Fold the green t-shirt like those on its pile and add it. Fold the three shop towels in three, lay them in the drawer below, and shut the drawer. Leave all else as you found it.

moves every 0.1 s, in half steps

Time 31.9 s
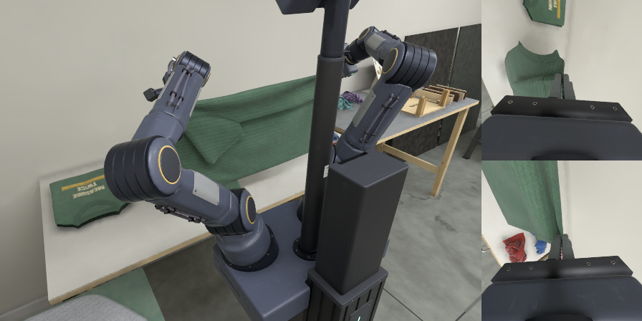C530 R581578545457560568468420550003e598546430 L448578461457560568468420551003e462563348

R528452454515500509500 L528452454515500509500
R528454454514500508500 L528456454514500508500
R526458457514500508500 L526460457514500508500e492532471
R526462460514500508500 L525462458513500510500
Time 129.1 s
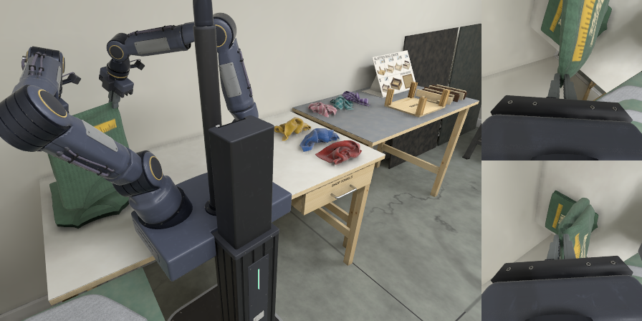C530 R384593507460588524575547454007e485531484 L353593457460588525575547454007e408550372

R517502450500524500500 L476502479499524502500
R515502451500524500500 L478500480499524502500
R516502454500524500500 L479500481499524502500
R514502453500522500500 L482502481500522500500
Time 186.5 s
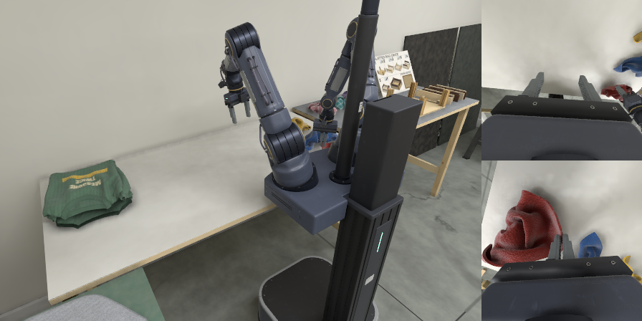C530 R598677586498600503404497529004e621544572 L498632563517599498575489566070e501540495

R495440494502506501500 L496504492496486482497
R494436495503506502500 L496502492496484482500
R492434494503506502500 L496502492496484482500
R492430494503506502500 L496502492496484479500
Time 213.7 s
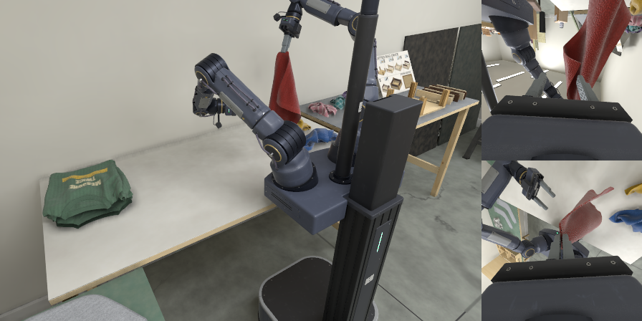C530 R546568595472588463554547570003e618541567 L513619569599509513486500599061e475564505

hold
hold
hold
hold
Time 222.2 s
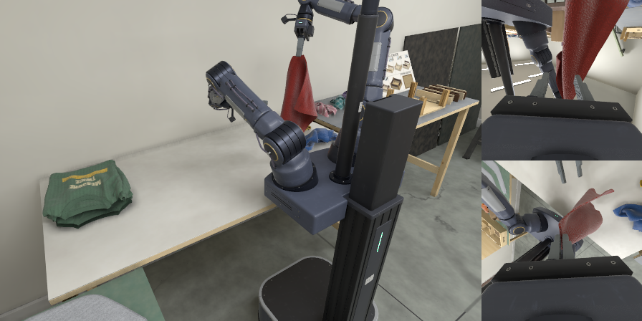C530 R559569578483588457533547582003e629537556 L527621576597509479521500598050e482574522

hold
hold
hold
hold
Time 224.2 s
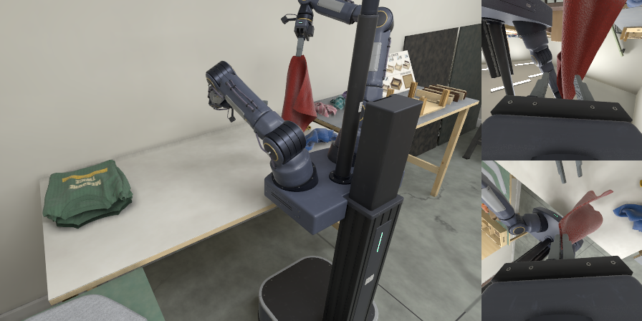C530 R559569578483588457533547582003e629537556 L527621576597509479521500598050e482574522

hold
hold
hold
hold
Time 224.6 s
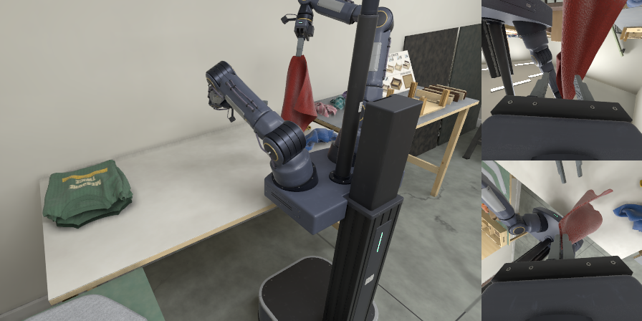C530 R559569578483588457533547582003e629537556 L527621576597509479521500598050e482574522

hold
hold
hold
hold
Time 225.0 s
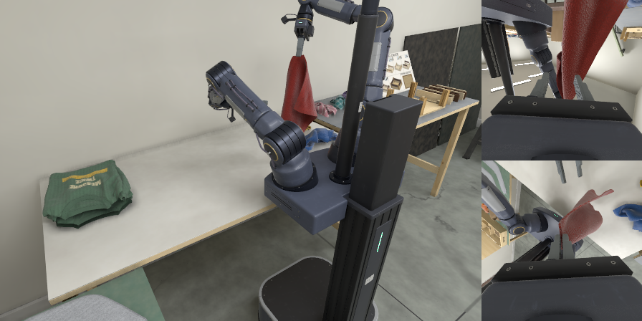C530 R559569578483588457533547582003e629537556 L527621576597509479521500598050e482574522

hold
hold
hold
hold
L506492489500498500500
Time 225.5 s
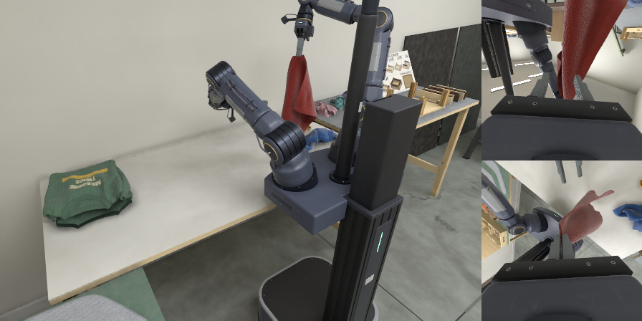C530 R559569578483588457533547582003e629537556 L527621576597509479521500598050e482574522

L512484484500496500497
L515480481500494500500
L518480481500494500500
L519480479502492501500
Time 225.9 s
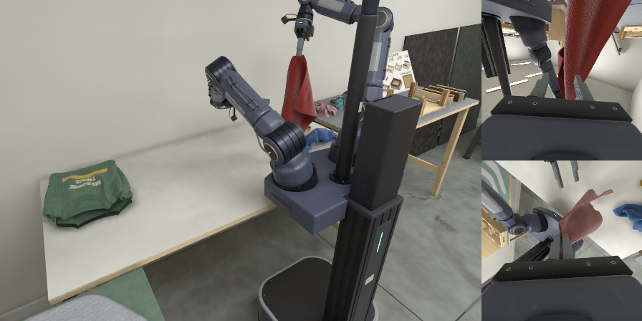C530 R559569578483588457533547582003e629537556 L530617572598508483517500599047e482568518

L522478479502492501496
L526478480500492500500
L528482481500492500500
L529484482500490500500
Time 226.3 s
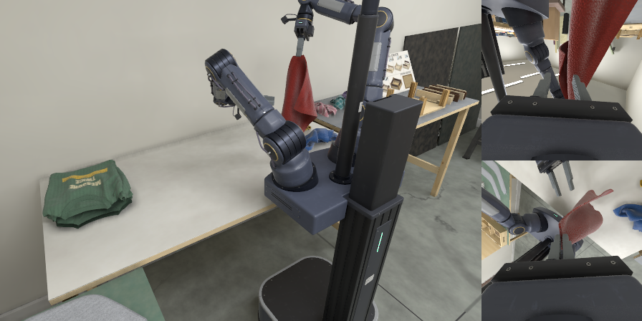C530 R559569578483588457533547582003e629537557 L536613568599509490510500599043e483561512

L530486481500490500497
L534492483500492500500
L537496485500494500500
L543500488
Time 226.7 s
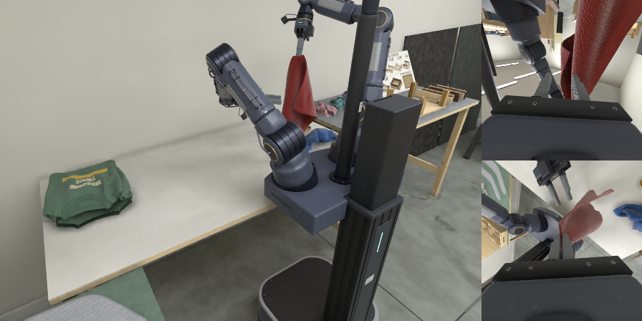C530 R559569578483588457533547582003e629537557 L543611565600509496504500600040e485556507

L550502491
L554504496
L555504497
L548506497
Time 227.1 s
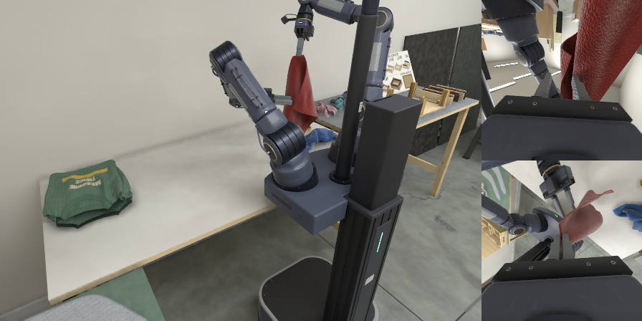C530 R559569578483588457533547582003e629537557 L554612565600509496504500600040e488555509

L538506500
L528508499
L518510499
L511512496
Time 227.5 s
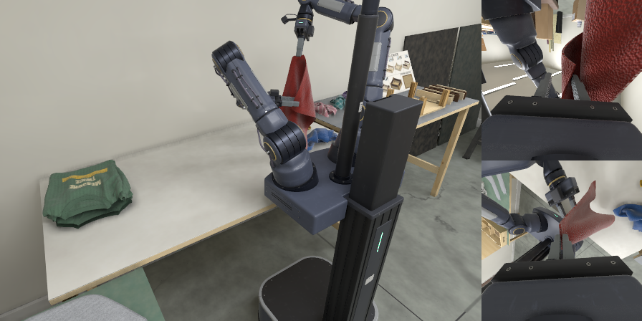C530 R559569578483588457533547582003e629537557 L561615565600509496504500600040e489556512

L508516496
L507518498
L504520498
L502518497
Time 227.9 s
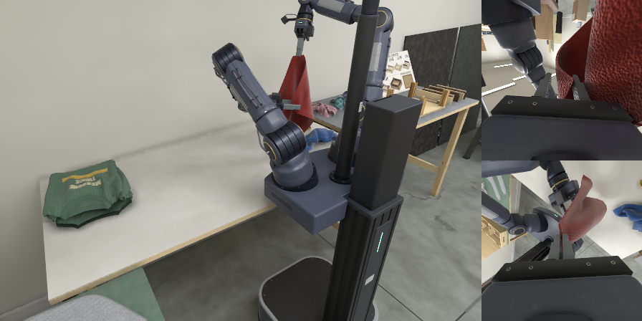C530 R559569578483588457533547582003e629537557 L562619565600509496504500600040e489558514

L502516497
hold
hold
hold
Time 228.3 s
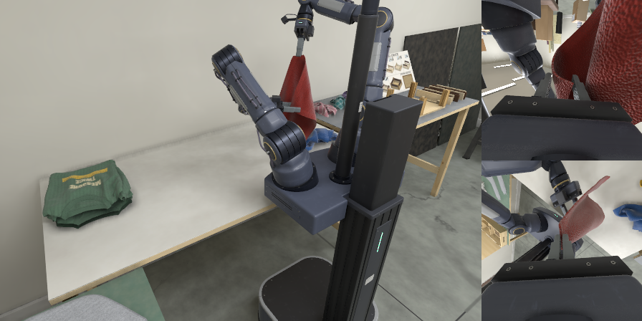C530 R559569578483588457533547582003e629537557 L562621565600509496504500600040e488559515

hold
hold
hold
hold
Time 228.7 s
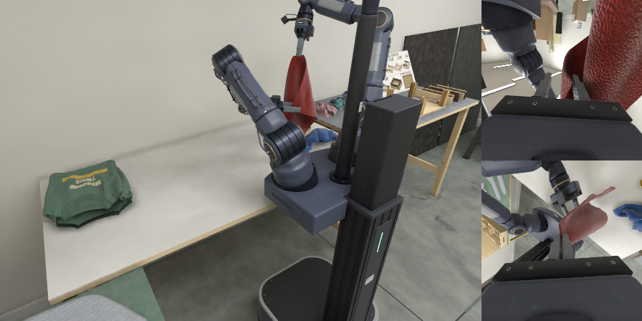C530 R559569578483588457533547582003e629537557 L562621565600509496504500600040e488559515

hold
hold
hold
hold
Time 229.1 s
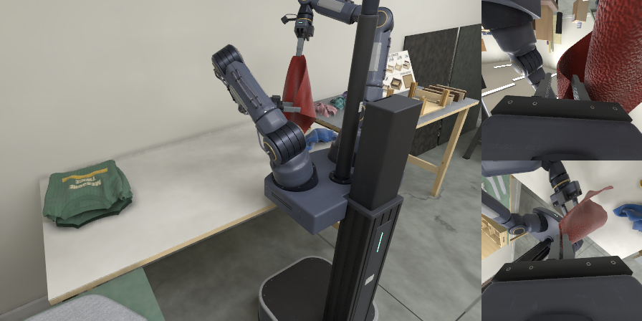C530 R559569578483588457533547582003e629537557 L562621565600509496504500600040e488559515

hold
hold
hold
hold
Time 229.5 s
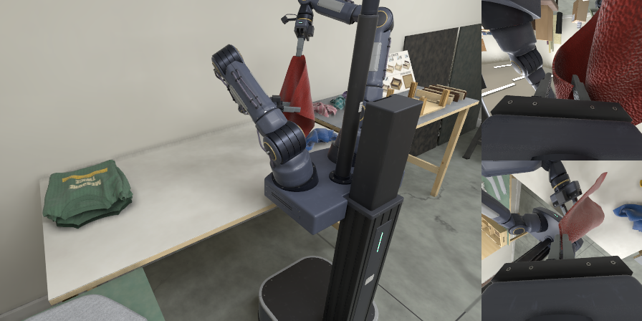C530 R559569578483588457533547582003e629537557 L562621565600509496504500600040e488559515

hold
hold
hold
hold
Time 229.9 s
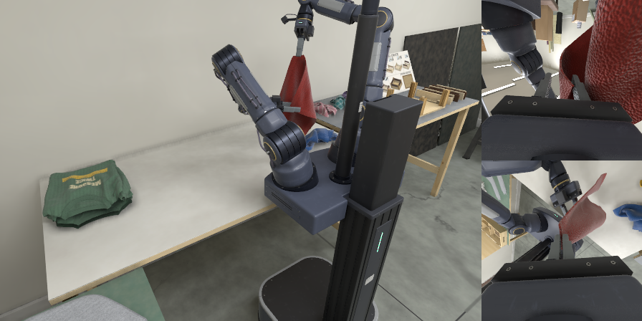C530 R559569578483588457533547582003e629537557 L562621565600509496504500600040e488559515

hold
hold
hold
hold
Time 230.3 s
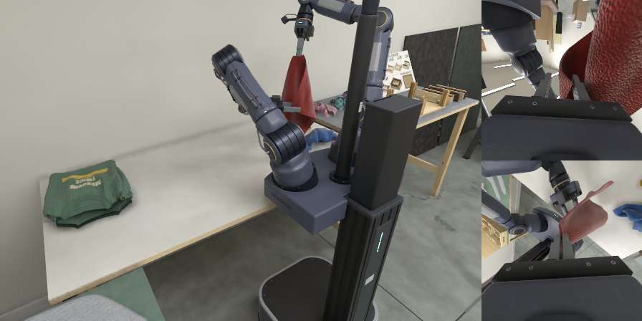C530 R559569578483588457533547582003e629537557 L562621565600509496504500600040e488559515

hold
hold
hold
hold
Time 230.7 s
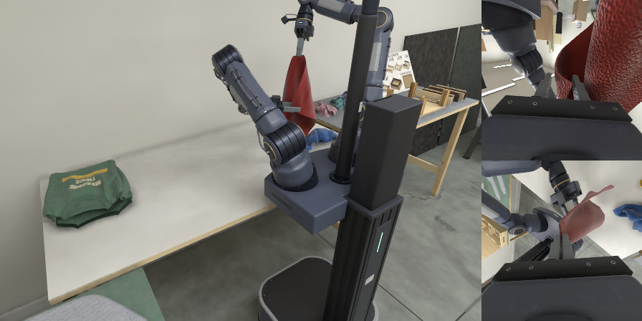C530 R559569578483588457533547582003e629537557 L562621565600509496504500600040e488559515

hold
hold
hold
hold
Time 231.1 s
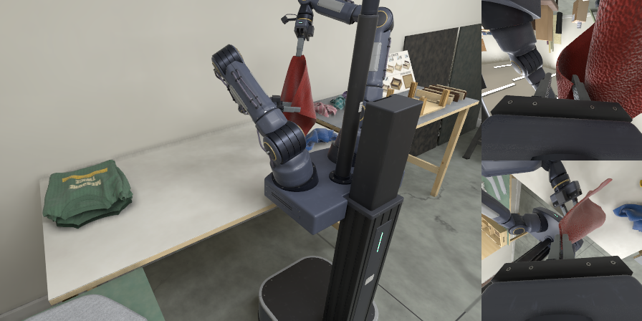C530 R559569578483588457533547582003e629537557 L562621565600509496504500600040e488559515

hold
hold
hold
hold
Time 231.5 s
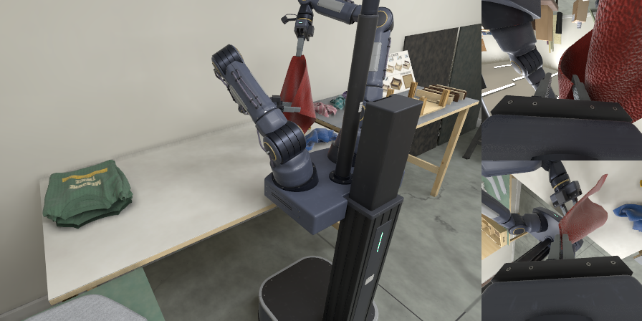C530 R559569578483588457533547582003e629537557 L562621565600509496504500600040e488559515

hold
hold
hold
hold
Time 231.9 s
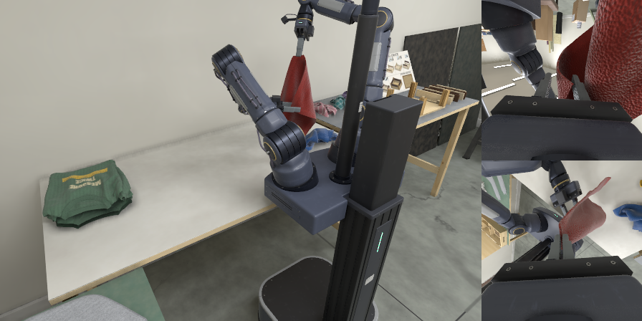C530 R559569578483588457533547582003e629537557 L562621565600509496504500600040e488559515

hold
hold
hold
hold
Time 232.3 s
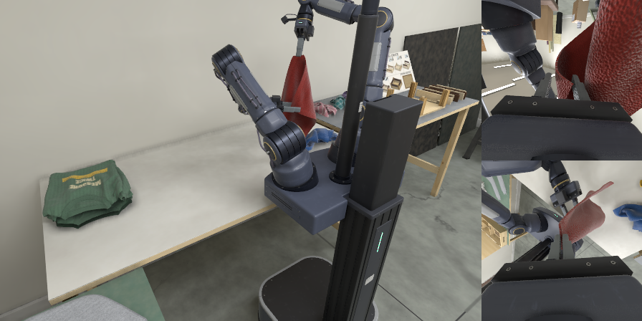C530 R559569578483588457533547582003e629537557 L562621565600509496504500600040e488559515

hold
hold
hold
hold
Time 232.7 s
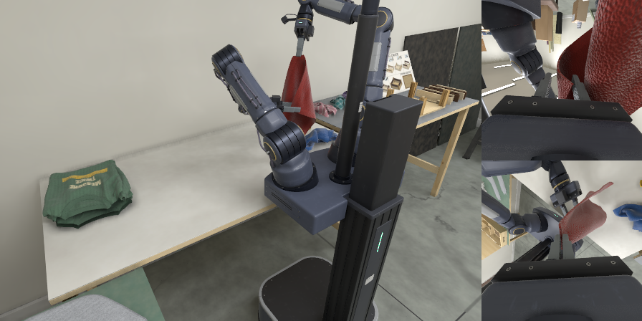C530 R559569578483588457533547582003e629537557 L562621565600509496504500600040e488559515

hold
hold
hold
hold
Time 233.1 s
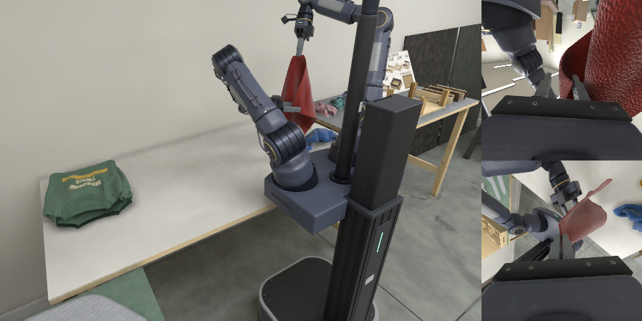C530 R559569578483588457533547582003e629537557 L562621565600509496504500600040e488559515

hold
hold
hold
hold
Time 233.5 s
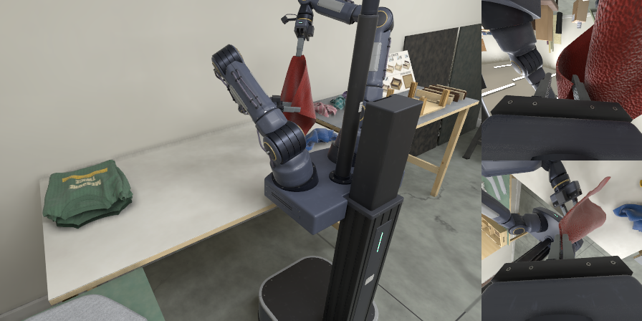C530 R559569578483588457533547582003e629537557 L562621565600509496504500600040e488559515

hold
hold
hold
hold
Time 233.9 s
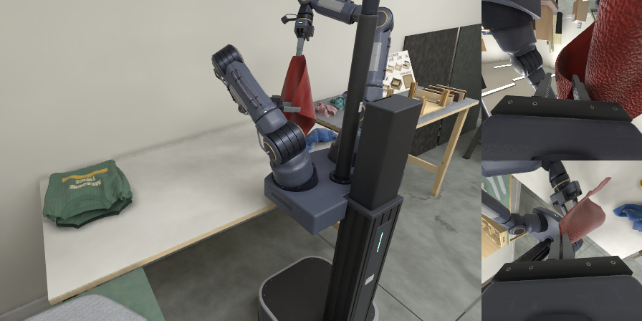C530 R559569578483588457533547582003e629537557 L562621565600509496504500600040e488559515

hold
hold
hold
hold
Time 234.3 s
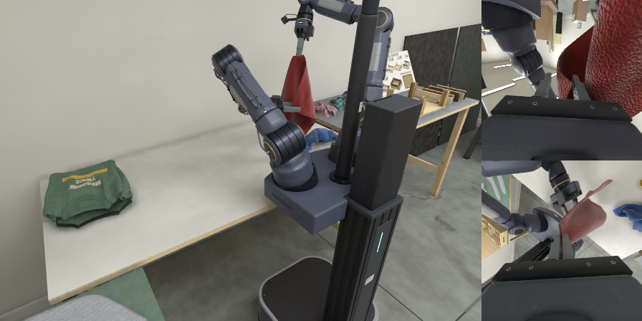C530 R559569578483588457533547582003e629537557 L562621565600509496504500600040e488559515

hold
hold
hold
hold
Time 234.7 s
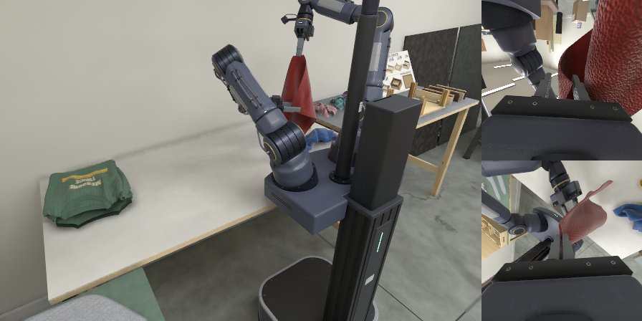C530 R559569578483588457533547582003e629537557 L562621565600509496504500600040e488559515

hold
hold
hold
hold
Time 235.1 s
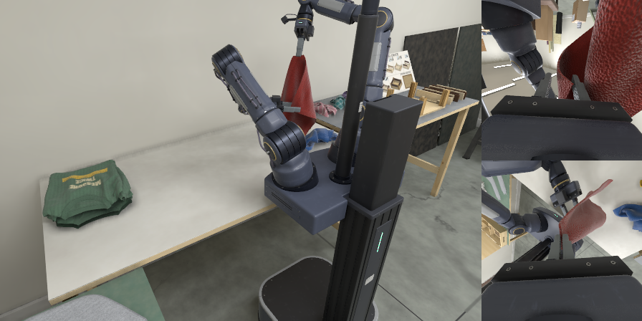C530 R559569578483588457533547582003e629537557 L562621565600509496504500600040e488559515

hold
hold
hold
hold
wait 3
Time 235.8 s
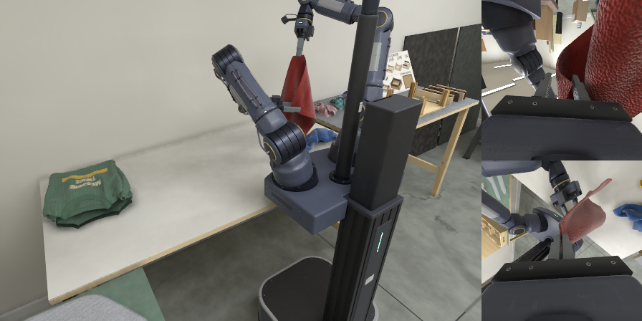C530 R559569578483588457533547582003e629537557 L562621565600509496504500600040e488559515

hold
hold
hold
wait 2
L497500500500500500490
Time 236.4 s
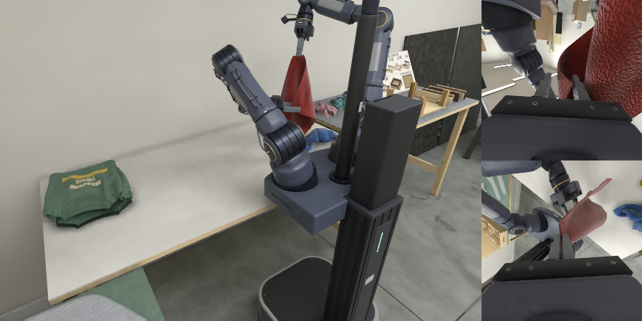C530 R559569578483588457533547582003e629537557 L562621565600509496504500600040e488559515

L494500501500500500480
L494500501
L494500501500500500472
L494500501
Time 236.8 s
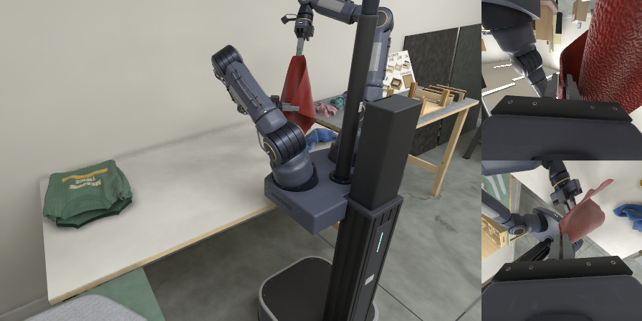C530 R559569578483588457533547582003e629537557 L561621566600509496504500600009e488559515

L494500501
L496500499
hold
hold
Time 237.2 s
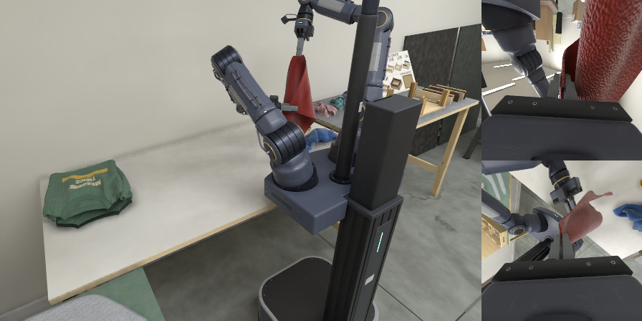C530 R559569578483588457533547582003e629537557 L560621566600509496504500600009e488560515

L501498498500500500495
L501498498500500500495
L501500498500500500495
L500500497
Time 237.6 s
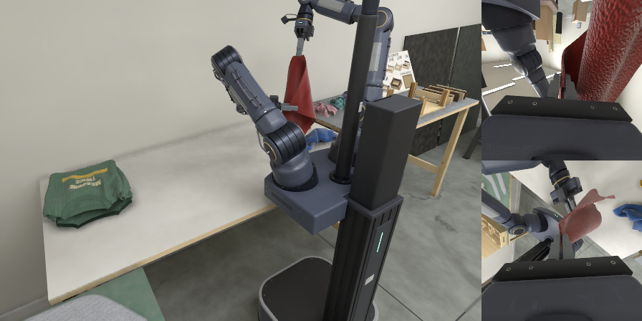C530 R559569578483588457533547582003e629537557 L560621566600509496504500600009e488560515

hold
hold
hold
hold
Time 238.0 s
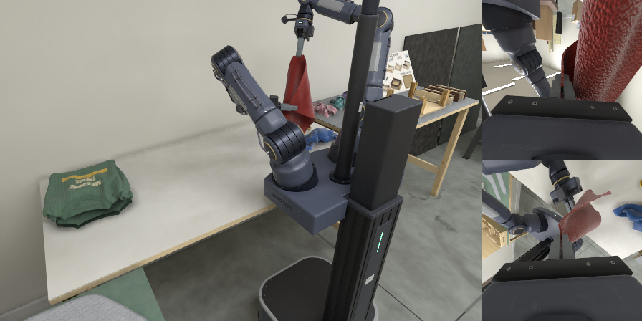C530 R559569578483588457533547582003e629537557 L560621566600509496504500600003e488560515

L501498498502500501490
hold
hold
hold
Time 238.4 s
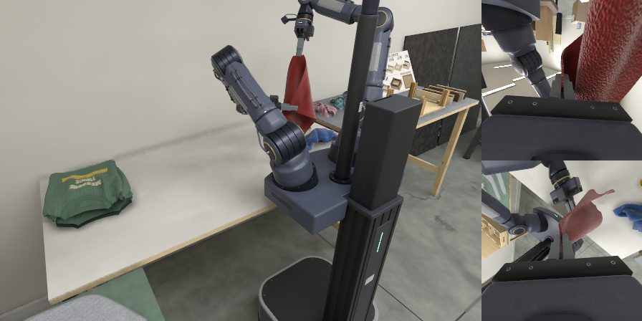C530 R559569578483588457533547582003e629537557 L560621566599509496504500600003e488560515

hold
hold
L500500497
R501500498498506499500 L493500492499498504500
